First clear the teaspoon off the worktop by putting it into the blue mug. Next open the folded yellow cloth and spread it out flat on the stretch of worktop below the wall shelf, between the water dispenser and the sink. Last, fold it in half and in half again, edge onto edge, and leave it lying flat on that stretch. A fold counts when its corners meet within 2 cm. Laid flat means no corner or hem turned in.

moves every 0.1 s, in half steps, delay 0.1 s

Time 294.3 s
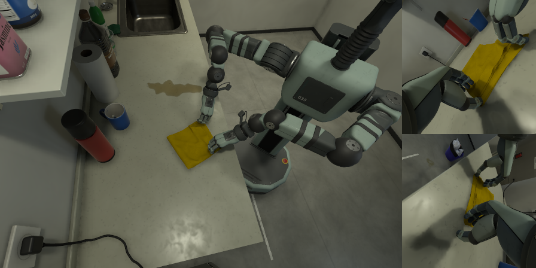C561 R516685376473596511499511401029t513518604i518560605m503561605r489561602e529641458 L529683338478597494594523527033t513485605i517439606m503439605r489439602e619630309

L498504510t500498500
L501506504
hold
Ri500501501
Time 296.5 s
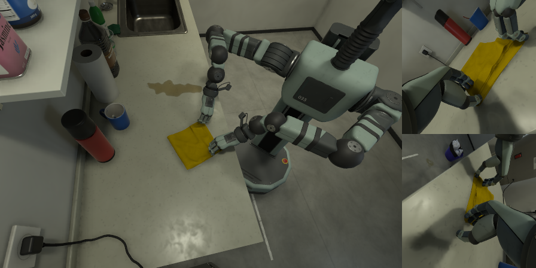C561 R516685376473596510499510401030t513518604i517562605m503561605r489561602e529641458 L529684337478597495593523527028t515480604i517439606m503439605r489439602e620630308

Lt494505500
Lt494505500
Ri500498500 Lt494506500
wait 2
Ri500497500 L502498500
L502496500
L502492499t496505500
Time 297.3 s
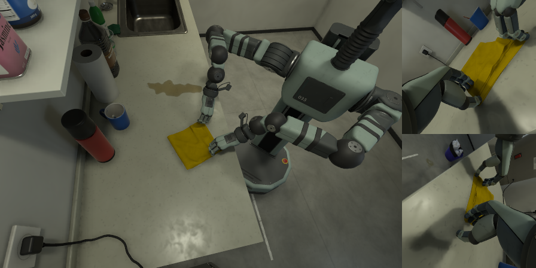C561 R516685376473596510499510401030t513518604i517562605m503561605r489561602e529641458 L529684337478597494593523527030t512482605i517439606m503439605r489439602e620630308

L502488500
R503500503 L502484500t502499500
Ri501499500 L502484500t504496500
hold
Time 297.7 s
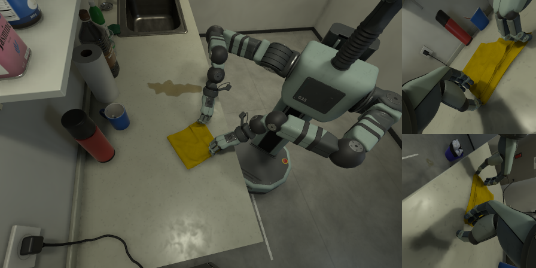C561 R516685376473596510498510401029t513518604i517560605m503561605r489561602e529641458 L529682336478597494594523527035t509486605i517439606m503439605r489439602e620629308

L504496501
hold
Ri500501500
hold
L506502500
R502500500i500501500 L509508498
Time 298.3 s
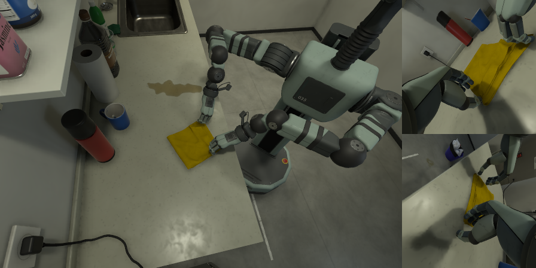C561 R516685376473596510498510401029t513518604i518559605m503561605r489561602e529641458 L529681336478597494594523527031t512483605i517439606m503439605r489439602e620628308

Ri500502500 L507512498
L504512499
L504510501
L503508503
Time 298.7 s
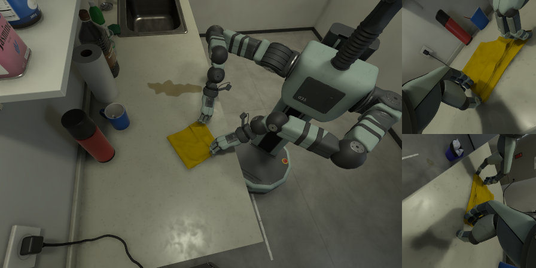C561 R516685376473596511499511401029t513518604i518560605m503561605r489561602e529641458 L530683336478597494593523527031t512483605i517439606m503439605r489439602e621629307

hold
Ri500502501 L502500500
L500492500
L498484500
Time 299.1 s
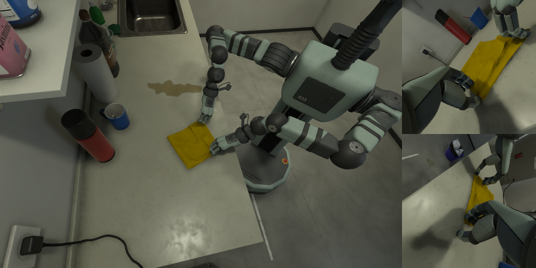C561 R516685376473596510499510401029t513518604i518560605m503561605r489561602e529641458 L530684336478597494593523527030t512482604i517439606m503439605r489439602e621629307

L491478496
Ri500503500 L484480490
L488496491
L495512497
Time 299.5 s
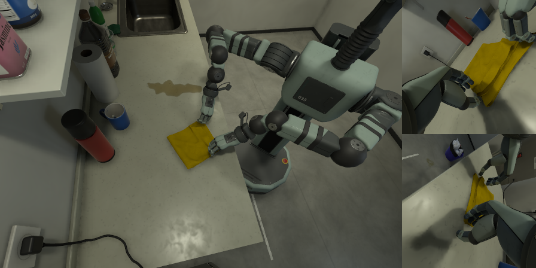C561 R516685376473596510499510401029t513518604i518560605m503561605r489561602e529641458 L528681335478597494593523527030t512482605i517439606m503439605r489439602e620627308

L500516500
L502512500
hold
hold
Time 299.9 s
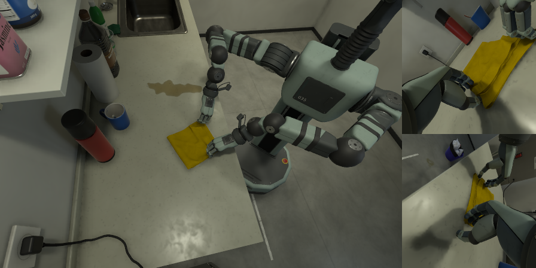C561 R516685376473596510498510401030t513518604i517561605m503561605r489561602e529641458 L527684334478597494593523527030t512482605i517439606m503439605r489439602e620629308

L502490499
L500482498
L492480492e495498505
Ri501502501 L485486488
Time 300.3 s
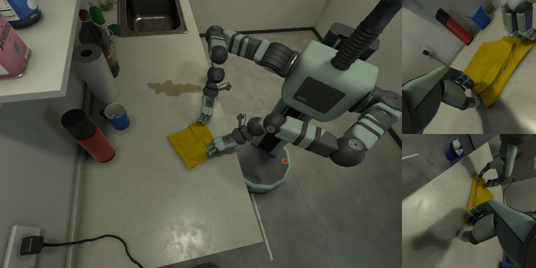C561 R516685376473596510498510401030t513518604i517561605m503561605r489561602e529641458 L527682334478597494594523527030t512482605i517439606m503439605r489439602e620628308

L488500491
L495512495
L500516498
L502512500
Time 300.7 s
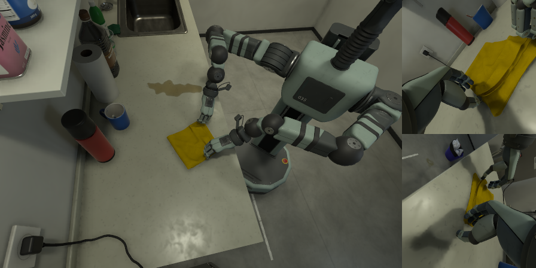C561 R516685376473596510498510401029t513518604i518560606m503561605r489561602e529641458 L524682332478597494594523527030t512482605i517439606m503439605r489439602e619629309

L504506501
Ri500503500 L504500501
L504490501
L503480505
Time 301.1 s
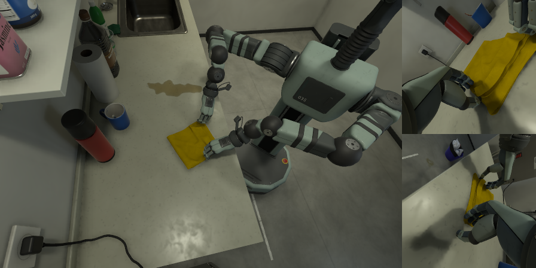C561 R516685376473596510498510401029t513518604i518560606m503561605r489561602e529641458 L524684332478597494593523527030t512482605i517439606m503439605r489439602e619629309

L507474512
L512474517
L511484513
hold
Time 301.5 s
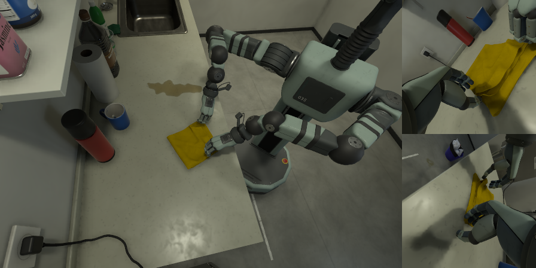C561 R516685376473596510498510401030t513518604i518561605m503561605r489561602e529641458 L525680334478597494594523527030t512482605i517439606m503439605r489439602e619627310

hold
hold
R502486499 L503484503
R503474495498504500500 L503474505500500498500
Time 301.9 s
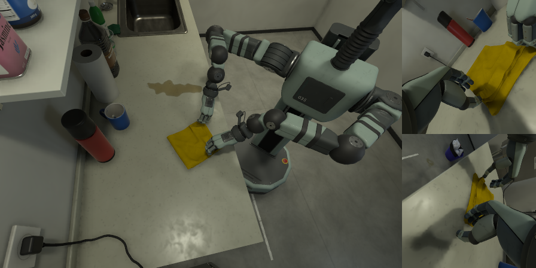C561 R516685376473596511498511401030t513518604i518561605m503561605r489561602e529641458 L525679335478597494594523527030t512482605i517439606m503439605r489439602e619626310

R501474488495514495500i500499500 L502478509500504494500
R500484484493524488500i500498500 L503490511500506492500
R500490477491528485500 L502498515502506490500
R498494475489530487500 L502502515502506490500
